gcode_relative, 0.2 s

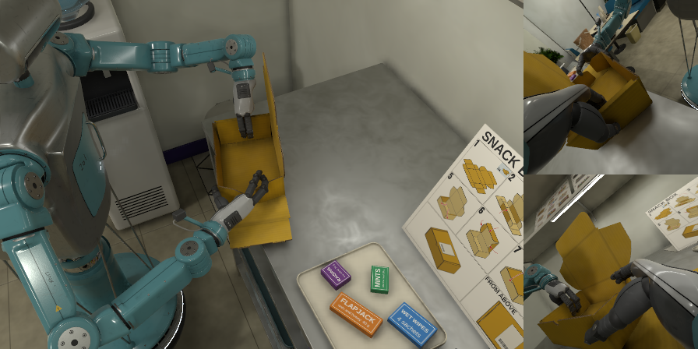R 512 -109 917, 9 98 -16, 97 -4 25, 96, tips 15 -12 123, 21 105 125, 4 107 125. L 550 119 884, 0 0 -100, 1 100 0, 13, tips 15 -40 122, 21 -68 124, 4 -69 124. Base. Camera 546 -907 1788, 2 68 -73, 99 -12 -8

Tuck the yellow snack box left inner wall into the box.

T1 G91 G1 X0.0 Y0.0 Z0.0 A0.0 B0.0 C0.0 S95.7
T2 G91 G1 X0.0 Y0.0 Z0.0 A0.0 B0.0 C0.0 S0.0
